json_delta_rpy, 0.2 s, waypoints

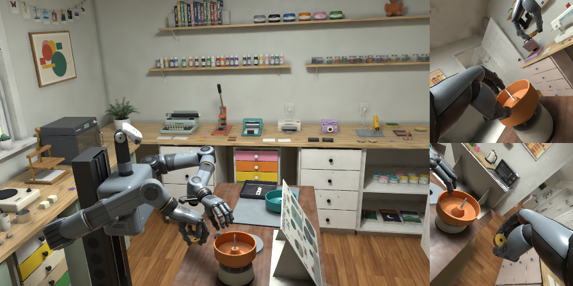R 440 -460 265, 12 -6 -99, 99 11 12, 22, tips 16 26 124, 25 66 125, 6 64 124, -14 43 56. L 490 -233 186, 40 -43 -81, -56 59 -59, 42, tips 17 -17 123, 26 -76 124, 6 -76 125, -15 -77 121. Base. Camera 688 -1488 943, -15 94 -31, 99 15 -5

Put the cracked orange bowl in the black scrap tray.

{"right": {"position": {"x": 0.1, "y": -0.3, "z": 0.1}, "grip": 0.08, "thumb": {"thumb_x": 1.7, "thumb_y": 16.0, "thumb_z": -3.9}, "index": {"index_x": -1.0, "index_y": -10.8, "index_z": -3.0}, "middle": {"middle_x": 0.0, "middle_y": -5.9, "middle_z": -2.1}, "ring": {"ring_x": 0.1, "ring_y": 0.0, "ring_z": -0.1}}, "left": {"position": {"x": -0.9, "y": -3.9, "z": -17.9}, "rotation": {"roll": 0.2, "pitch": -0.1, "yaw": 1.0}, "grip": 0.36, "thumb": {"thumb_x": 0.0, "thumb_y": -4.2, "thumb_z": 0.0}, "index": {"index_x": 0.1, "index_y": 4.1, "index_z": 0.0}, "middle": {"middle_x": 0.0, "middle_y": 5.0, "middle_z": 0.0}, "ring": {"ring_x": 0.0, "ring_y": 5.0, "ring_z": 0.0}}, "base": {"forward": 0.0, "left": 0.1, "turn_left": 0.0}}
